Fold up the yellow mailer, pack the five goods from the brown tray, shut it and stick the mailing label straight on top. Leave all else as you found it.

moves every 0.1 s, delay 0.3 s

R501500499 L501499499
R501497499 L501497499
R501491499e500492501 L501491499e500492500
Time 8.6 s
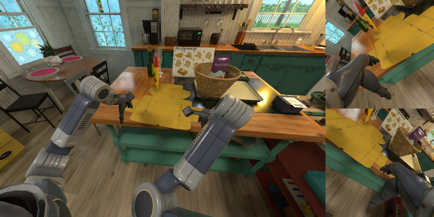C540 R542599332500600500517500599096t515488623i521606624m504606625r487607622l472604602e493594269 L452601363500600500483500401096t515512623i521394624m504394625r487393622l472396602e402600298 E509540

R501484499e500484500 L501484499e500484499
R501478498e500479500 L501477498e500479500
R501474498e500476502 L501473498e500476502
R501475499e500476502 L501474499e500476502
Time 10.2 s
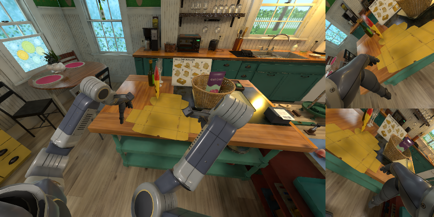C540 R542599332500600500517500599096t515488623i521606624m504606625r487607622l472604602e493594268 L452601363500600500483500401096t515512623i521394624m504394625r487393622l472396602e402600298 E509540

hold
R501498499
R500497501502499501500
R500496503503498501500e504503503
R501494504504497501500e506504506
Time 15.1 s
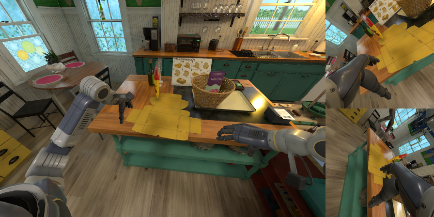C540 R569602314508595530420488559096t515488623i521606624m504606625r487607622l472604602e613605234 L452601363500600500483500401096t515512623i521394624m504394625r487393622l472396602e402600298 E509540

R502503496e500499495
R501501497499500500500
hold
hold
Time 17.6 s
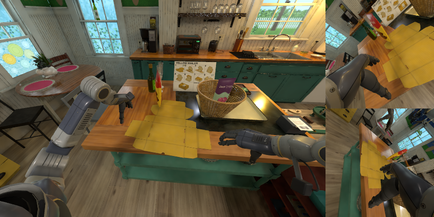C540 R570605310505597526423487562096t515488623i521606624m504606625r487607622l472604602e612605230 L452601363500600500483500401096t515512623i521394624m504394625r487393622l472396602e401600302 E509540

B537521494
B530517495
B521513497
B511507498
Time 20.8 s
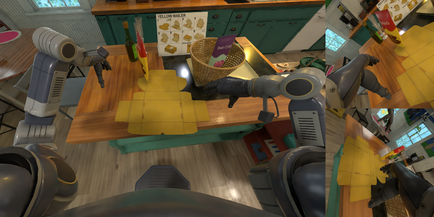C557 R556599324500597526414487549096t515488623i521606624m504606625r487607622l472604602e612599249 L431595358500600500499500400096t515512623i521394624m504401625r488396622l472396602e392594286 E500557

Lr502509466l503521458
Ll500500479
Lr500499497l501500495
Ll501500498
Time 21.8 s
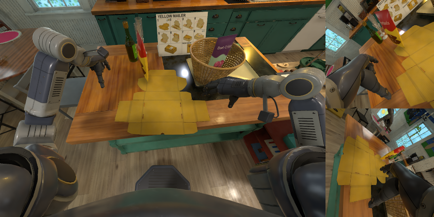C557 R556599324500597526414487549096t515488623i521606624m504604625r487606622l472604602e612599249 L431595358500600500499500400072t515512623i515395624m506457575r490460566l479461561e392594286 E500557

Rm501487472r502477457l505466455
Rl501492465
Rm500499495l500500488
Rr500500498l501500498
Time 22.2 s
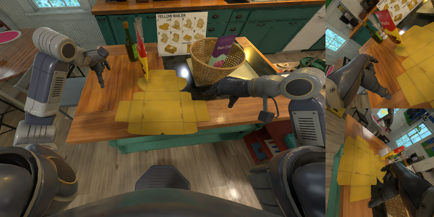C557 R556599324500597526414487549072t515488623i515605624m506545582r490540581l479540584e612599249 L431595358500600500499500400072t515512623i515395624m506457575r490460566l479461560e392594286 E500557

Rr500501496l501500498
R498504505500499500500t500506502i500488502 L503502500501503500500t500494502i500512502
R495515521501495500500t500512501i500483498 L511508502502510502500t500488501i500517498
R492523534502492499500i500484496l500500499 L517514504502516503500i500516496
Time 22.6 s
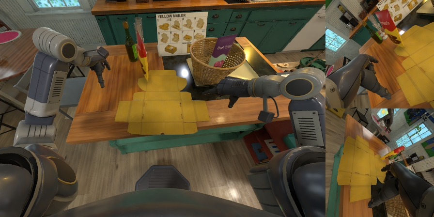C557 R556599324500597526414487549072t515488623i515605624m506543575r490539569l479539563e612599249 L431595358500600500499500400072t515512623i515395624m506457575r490460566l479461560e392594286 E500557

R490527538502492499500t500511499i500488488 L519516505503518502500t500489499i500512488
R490527538502492499500t500509495i501489485e492501526 L519515504503518502500t500491495i501512485
R490526537502491499500t500511489i500496492e493499527 L519515503503518503500t500489489i501511488
R491526537502491499500t500512484i500497494e490500528 L519515503503518502500t500488484i501510494
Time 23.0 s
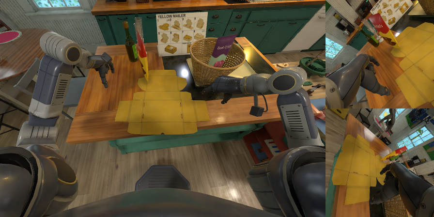C557 R554605333499596527411487543053t515498625i515588623m506543575r490540566l479539560e610601255 L436598359498600502485502401053t515502625i515412623m506457575r490460566l479461560e394596285 E500557

R491526538502492500500t501509492i500498498e488499529 L520515504503518502500t500490486i501509498
R490526538502492500500t500506503i502491495m500500498r500500498l500500498 L519515504503518502500t501489492i501505500
R491527537503492499500t500499501i500500499m501500500r501500500l500500499 L519515504503518502500t501490497i500504500
R492527535503493499500t499501496i500499499m501500500r500501500 L518515504504518503500t500498500i500503500l500499499
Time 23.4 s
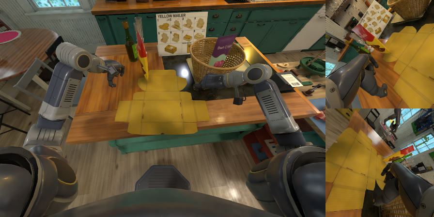C557 R550617350497596528405488530035t516512614i515580610m506543574r490540566l479539560e607601267 L444606361495600507458505409032t516488614i516425608m506457575r490460566l479461560e396600284 E500557

R494528528502495500500t500499494i499504501m500500501r500500501l500500501 L518515503504518503500t500497499i501508497m500500498r500500498l500499498
R496529521501497500500t500500495 L519515503503518502500t501500500i500501500m500500499r500499500l500500499
R498531515e488503511 L519514504503517502500t501496500r500500501e504499507
R500532511t500500498e490504507 L519515504503517502500t501497499i500501500r500500501
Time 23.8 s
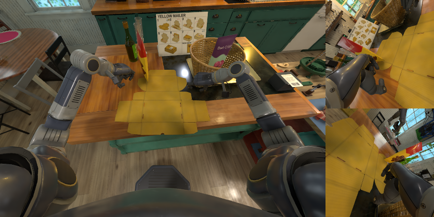C557 R546631368494595530402488517028t516516611i516576607m507543574r490540566l478539559e598601282 L454614364494599515431507427018t516478607i517433608m506457575r490460566l478461560e399603284 E500557

R501533509501500500500 L518515504503518502500t500497500i500498500m500500501
R499527507 L518515504503518503500t500499500
R499513503 L518515504503518503500
R500503500 L518515504503518502500
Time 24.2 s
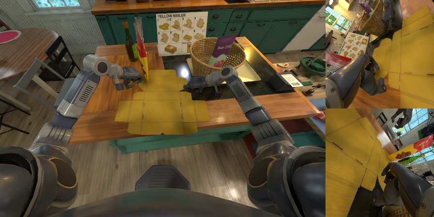C557 R546646375493595530402488516030t516516607i516578608m506543574r490540566l478539560e593603285 L462620366495598520414506449014t517474606i518435607m506457573r490460566l478461559e401603287 E500557

L518514504503517502500
L518516504503516502500
L517520505503513502500
R500499499 L515524507502510501500
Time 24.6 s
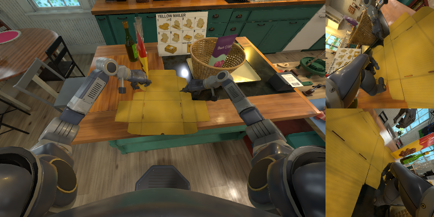C557 R545651377493595530402488515030t516516607i516578608m506543574r490540566l478539560e591604286 L470627368497597525404505472014t517474606i517432607m506457574r490460566l478461559e405602290 E500557

L513528509501506500500
L512531510e514503507
L512533510e515502507
L509528508
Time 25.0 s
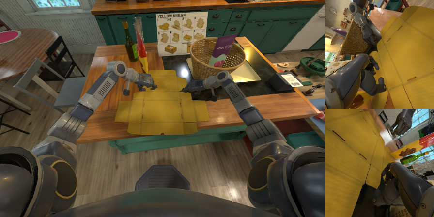C557 R545651377493595530402488516030t516516607i516578608m506543574r490540566l478539560e591604286 L478637372500596529400502493014t517474606i517432607m506457574r490460566l478461559e412603295 E500557

L504515503
hold
hold
hold
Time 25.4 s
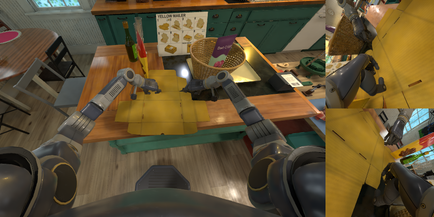C557 R546652377493595530402488516030t516516607i516578608m506543574r490540566l478539560e591604286 L483650376501596529400502494014t517474606i517432607m506457574r490460566l478461559e417604297 E500557

L500499499
hold
L500498499
hold
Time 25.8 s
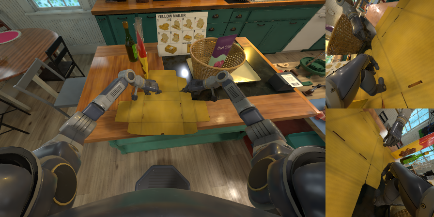C557 R545652377493595530402488516030t516516607i516578608m506543574r490540566l478539560e591604286 L483651376501596529400503494014t517474606i517432607m506457574r490460566l478461559e417605297 E500557

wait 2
R499508498 L500510498
R499516497 L501520497
R499515498 L501520497
R499510499 L500513498
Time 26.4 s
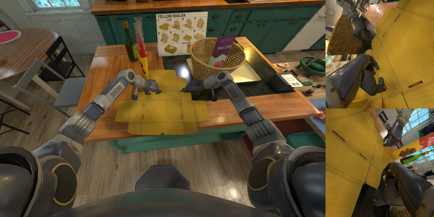C557 R545652377493595530402488515030t516516607i516578608m506543574r490540566l478539560e591604286 L483651376501596529400503494014t517474606i517432607m506457574r490460566l478461559e417605297 E500557

R500505499 L499507498
R500503499
Li500500501
hold
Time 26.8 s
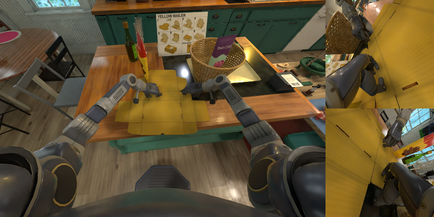C557 R545658377493595530402488516029t516516607i516578608m506543574r490540566l478539560e589606286 L483658376501596529400503494014t517474606i517432607m506457574r490460566l478461559e419607296 E500557

R499502499t501499500
R497502500t502499500
R495502500 Lt502501502i500501502
R493502499
R491502499
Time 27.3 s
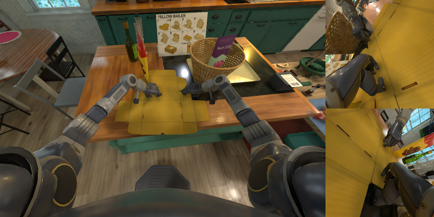C557 R545658377493595530402488516029t515516607i516578608m506543574r490540566l478539560e589606287 L483658377501596530400503494014t516473606i517432607m506457574r490460566l478461559e419607296 E500557

R491502499
R492502499t501499500
Li499499502
R496501499
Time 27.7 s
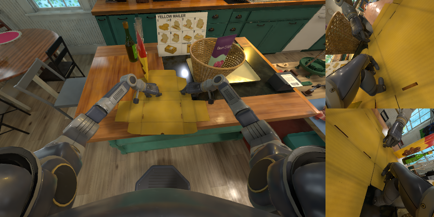C557 R543658378494595530402488516029t516516607i516578608m506543574r490540566l478539560e588606287 L483658377501596530400503494014t517474606i517433607m506457574r490460566l478461559e419607297 E500557

R497495499
R498487499 Lt502500501
R497481499t502501500e507493502 L499506499500500501500
R494481499
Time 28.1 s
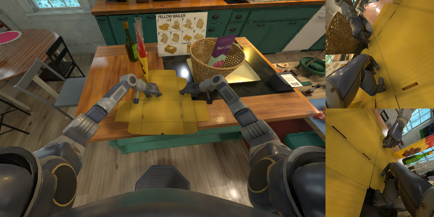C557 R541657378494595530402488516031t516515607i516578608m506543574r490540566l478539560e588606287 L483658377501596530400503494014t517474606i517433608m506457574r490460566l478461559e419607297 E500557

R493485499t501502500 Lt502500501
R495490499t500502499 L498506498i499498501
R503497499500499503500
R513504499500498505500t499500499
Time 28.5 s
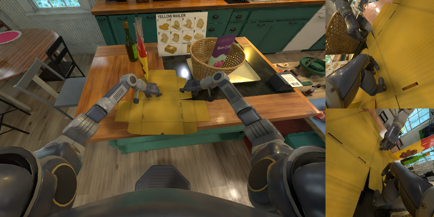C557 R540650377493595530402488515031t517514608i516578608m506543574r490540566l478539560e590603288 L483657377500595530400502494014t517474606i517433608m506457574r490460566l478461559e419607297 E500557

R513512499500498506500t499500500 Li499498502
R508517499500498506500
R502517499500499504500
R497513500 Lt502501502
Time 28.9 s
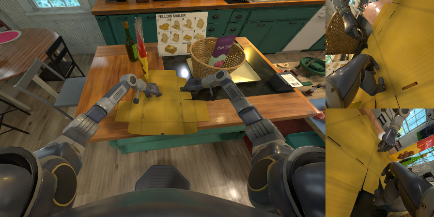C557 R543650377488595530402483513029t517516607i516578608m506543574r490540566l478539560e590605286 L483657376500595530400502494014t517473606i517433607m506457574r490460566l478461559e419607296 E500557

R490507500500500499500
R485501499500500498500
R484499499
R482495499500500500500e499498503
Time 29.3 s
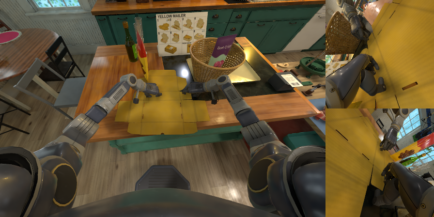C557 R543657377483594530403478512029t516516607i516578608m506543574r490540566l478539560e588607287 L483657376500595530400502494014t517473606i517433607m506457574r490460566l478461559e419607296 E500557

R481486498 Lt502501501
R483478499t501503498
R482477499 Lt502500501i499497502
R482479499t500501499
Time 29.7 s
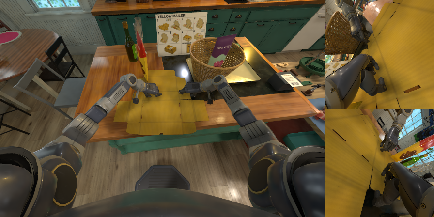C557 R538656377485594530403480513032t515514608i516578608m506543574r490540566l478539560e587607287 L483657377500595530400502494014t518474607i517433608m506457574r490460566l478461559e418607296 E500557

R480482499498501505500
R479485500497502510500t499499500
R478491501496503511500 Lt501501501
R478497501496503511500
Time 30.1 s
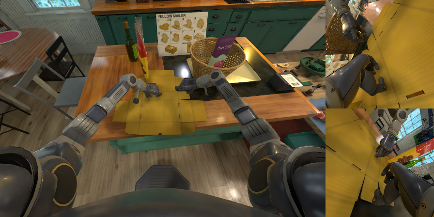C557 R531647377484594530403480512029t516517607i516578608m506543574r490540566l478539560e588605289 L484657376501595530400502494014t518473606i517432608m506457574r490460566l478461559e419607296 E500557

R480503500496502511500e490505502
R483507500496502510500
R487510501496503510500
R489513500496503510500
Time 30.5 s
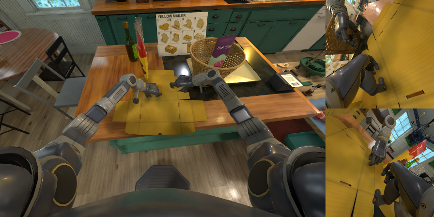C557 R520643377469592525409464518029t516516607i516578608m506543574r490540566l478539560e583607290 L483657376501595530400503494014t518473606i517432608m506457574r490460566l478461559e419607296 E500557

R493512500496502510500 Lt501502501
R496511500496502508500
R497510500497501505500 Li500498501
R498508500
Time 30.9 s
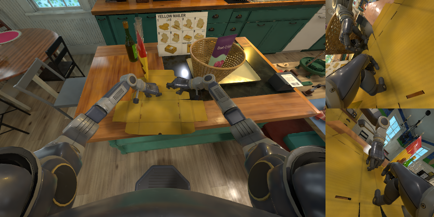C557 R514647378456587521416452524029t516516607i516578608m506543574r490540566l478539560e578610290 L483657376501595530400503494014t518473606i517432608m506457574r490460566l478461559e419607296 E500557

hold
R500499499 Lt500501502
R505487498502498494500
R509475498504496488500
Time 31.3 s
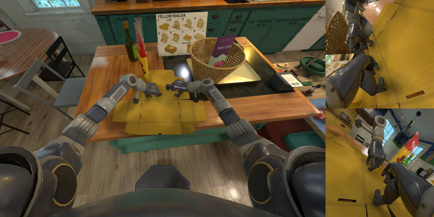C557 R512651378450585518420447527029t516516607i516578608m506543574r490540566l478539560e575611291 L483657376501595530400503494014t518474606i517432607m506457574r490460566l478461559e419607296 E500557

R510469498504496486500e520482507 Lt500502502i499499502
R508469498503496486500
R506470498502496485500
R504473498502497486500
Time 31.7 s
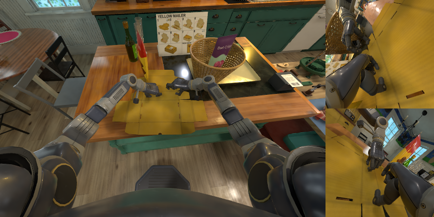C557 R515644378460589520413456522029t516516607i516578608m506543574r490540566l478539560e581607291 L483657376500595530400502494014t517473606i517432608m506457574r490460566l478461559e419607296 E500557

R501483499501499491500
hold
hold
R500500500 Lt500502501
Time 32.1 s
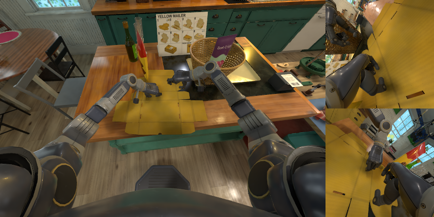C557 R519632377478595522405474517029t516516607i516578608m506543574r490540566l478539560e586598296 L483657376500595530400502494014t517474607i517432608m506457574r490460566l478461559e419607296 E500557

R503501499501500499500
R521507497504500495500
R539514496506500492500e517502485
R543521497506500492500e516503484
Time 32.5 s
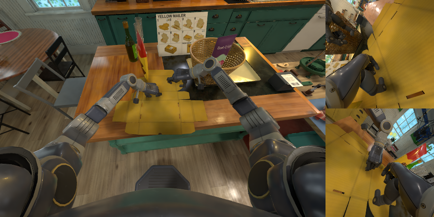C557 R519632377480596521404476517029t516516607i516578608m506543574r490540566l478539560e587598296 L483657376500595530400502494014t517474606i517432608m506457574r490460566l478461559e419607296 E500557

R538527499505500493500
R528536502502500495500
R518541504
R506537503
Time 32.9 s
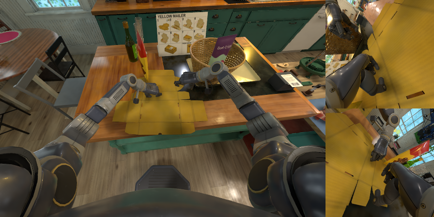C557 R535639376490595529402485515029t516516607i516578608m506543574r490540566l478539560e593601288 L483657377500595530400502494014t517474606i517433608m506457574r490460566l478461559e419607296 E500557

R498528501
R492515499501500499500 Lt499501501
R490504499
R492502499t501499500
